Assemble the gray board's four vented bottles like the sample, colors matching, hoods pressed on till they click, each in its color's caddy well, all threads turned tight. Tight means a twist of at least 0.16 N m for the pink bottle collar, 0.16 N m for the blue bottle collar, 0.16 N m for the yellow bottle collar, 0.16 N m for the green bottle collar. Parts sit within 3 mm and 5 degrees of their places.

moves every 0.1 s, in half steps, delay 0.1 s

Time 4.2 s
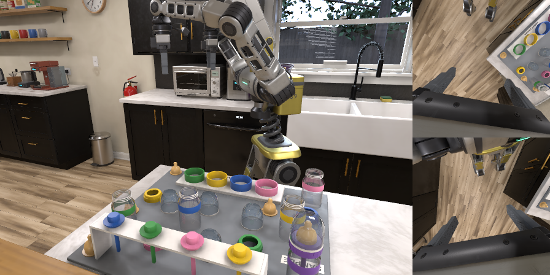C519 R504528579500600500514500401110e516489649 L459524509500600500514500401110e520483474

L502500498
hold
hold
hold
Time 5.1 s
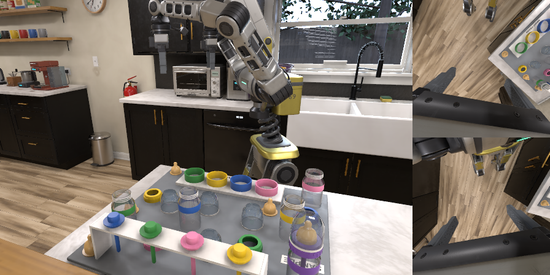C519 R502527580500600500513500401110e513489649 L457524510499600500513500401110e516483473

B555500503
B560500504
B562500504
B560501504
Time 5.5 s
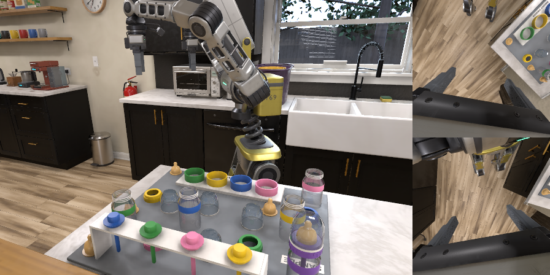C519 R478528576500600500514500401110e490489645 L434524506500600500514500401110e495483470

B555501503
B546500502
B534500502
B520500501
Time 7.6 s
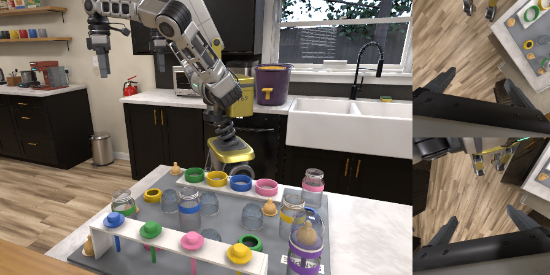C519 R446528563500600500526500403110e450489634 L411524488500600500526500403110e477483460

B500500551
L502500500 B500500556
B500500560
B500500564
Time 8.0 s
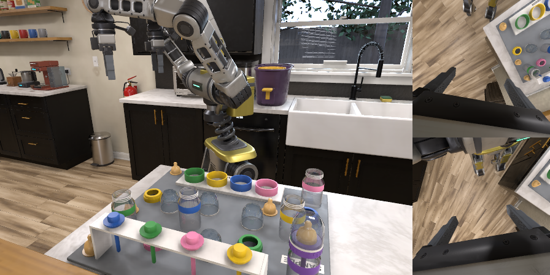C519 R444528553500600500540500409110e437489623 L421525473500600500540500409110e490483456

B500500568
B500500572
L500500498 B500500575
B500500577
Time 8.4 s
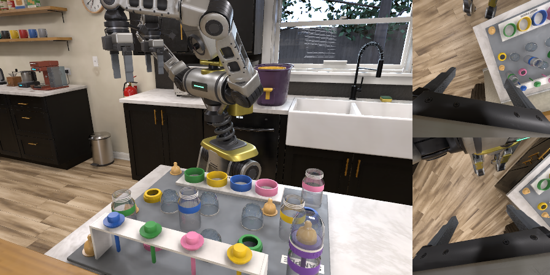C519 R444528539500600500558500419110e423489606 L437524456500600500558500419110e508483453

B500500580
B500500582
B500500584
B500500585
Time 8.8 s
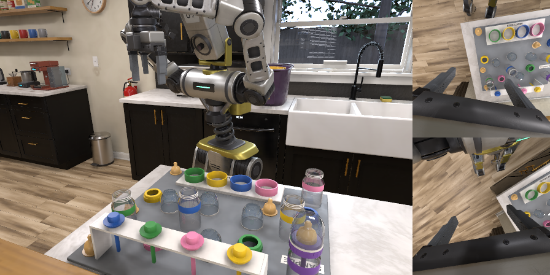C519 R447528522500600500576500435110e411489582 L461525440500600500576500435110e530483454

B500500586
B500500586
B500500587
B500500587
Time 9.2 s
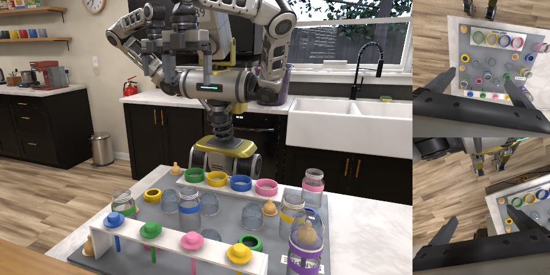C519 R455528506500600500590500456110e404489555 L489525430500600500590500456110e553483461

B500500586
B500500585
R500500500 B500500584
B500500582
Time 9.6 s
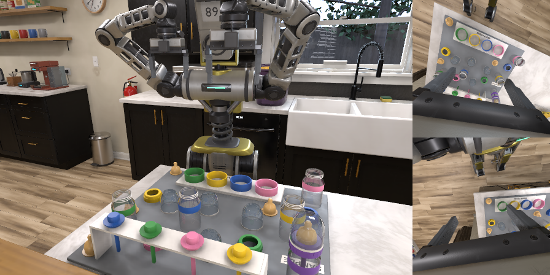C519 R467528492500600500598500481110e405489526 L519525428500600500598500481110e573483474

B500500580
L500500502 B500500578
B500500575
B500500572
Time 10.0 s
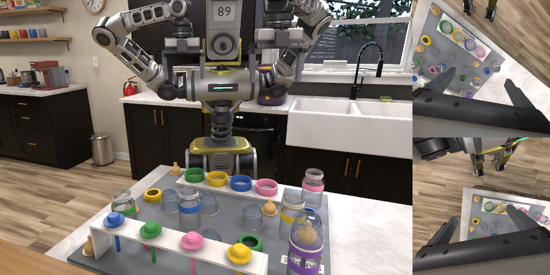C519 R481528483500600500600500505110e413489501 L547525433500600500600500505110e588483491

B500500569
B500500566
B500500561
B500500557
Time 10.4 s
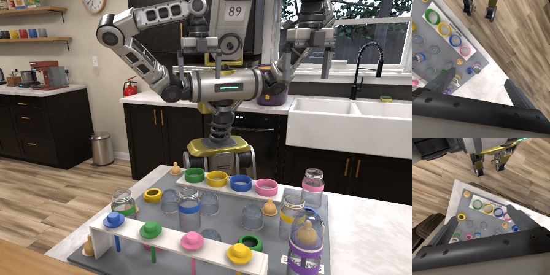C519 R495528477500600500597500526110e424489481 L569525442500600500597500526110e598483507

B500500552
B500500548
L498500498 B500500543
B500500538
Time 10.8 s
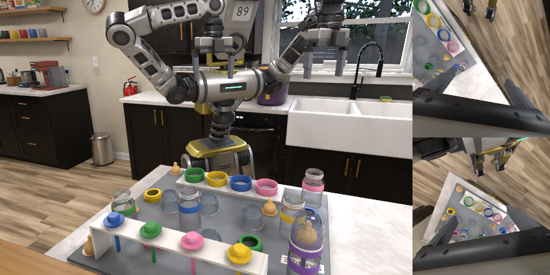C519 R505528475500600500591500541110e436489467 L585525453500600500591500541110e603483521

B500500533
B500500527
B500500521
R498500500 B500500516
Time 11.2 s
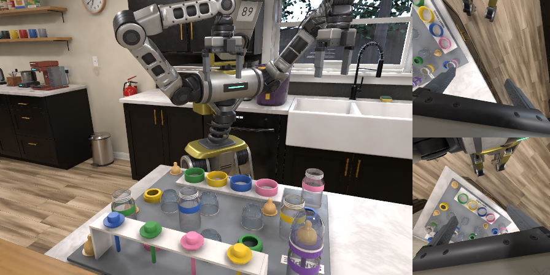C519 R513528475500600500587500550110e444489460 L594525460500600500587500550110e604483530

B500500511
hold
hold
hold
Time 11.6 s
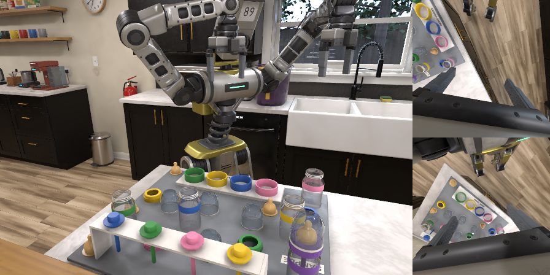C519 R515528475500600500585500553110e447489458 L597525463500600500585500553110e605483533

R482514476498522498500 L478504512500472500460
R462530450494548498461 L456514526500440500460
R440544428492568498500 L434532538500416500466
R433552416490580498500e432568488 L422550543500404502500
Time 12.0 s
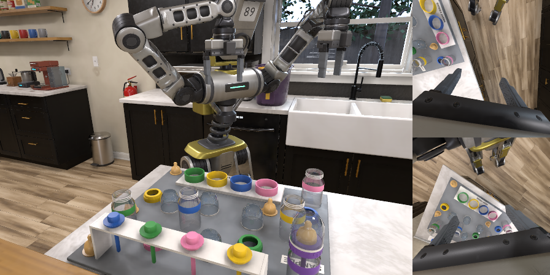C519 R511531470501600498593500538090e441492457 L592526465500600500572500569072e603481536

R429554410490586500500e436574490 L408562543506410514500e500492524
R427556410490586502500e442570498 L394562537508426528500e516506508
R429556410488586504500e450564502 L384558521506438538500e514506502
R427554410488586506500 L376554507502442544500e506504496
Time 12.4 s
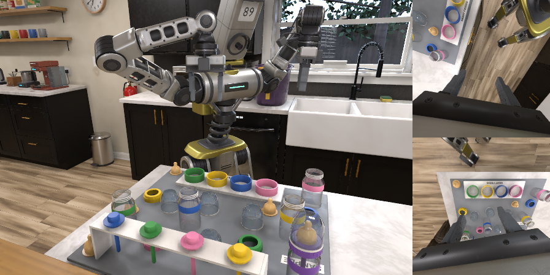C519 R496542451498600492597500478071e428507456 L573538474490600501517501598068e602479541

R423554411490586506500e468568496 L374554489498442550500e504506490
R423554411492588508500 L380556471492442550500e502508484
R425554412492588510500 L394556455486444548500e496510474
R425554412494586512500 L406554447482446546500e492512462
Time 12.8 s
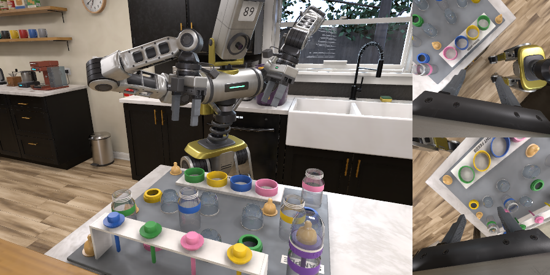C519 R480554432487599490565500424071e420521455 L547550473460591489474500597068e603479539

R425554416496586512500 L414556449478458544500e496522446
R427554418496586512500 L416558457474472544500
R431552420498582512500 L414562471474486542500
R433550422500578512500 L416562483472494540500
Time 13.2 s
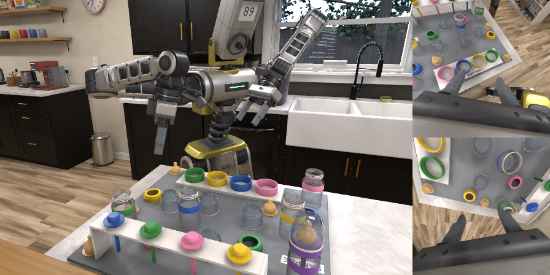C519 R464566415476597499506501400071e419527455 L527563463441571462446500584068e602484528

R436548426500576510500 L420562493472498538500
R440544430500572508500 L426562498474500538500
R452536442502560508500 L434564502474502536500
R464528454502546506500 L444564504476500534500
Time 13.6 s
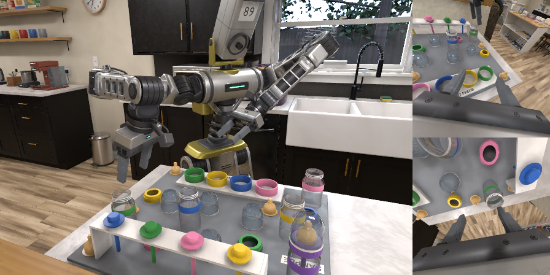C519 R450576399473595516452501413071e424526450 L511576462426544449443499582068e606508508

R482514474500526502500 L456556508480500528500
L468544508484500520500
L482524504492500510500
L494508502498500504500
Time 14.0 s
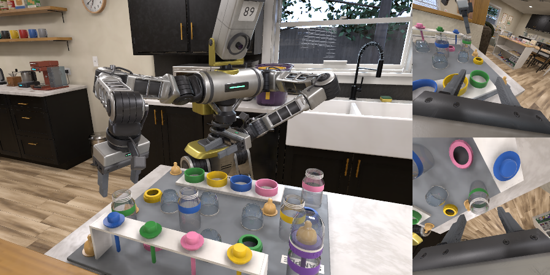C519 R445580393475594523433500425071e429525446 L501588463419519444443500582068e607541500

hold
hold
R500500500
hold
R500512500
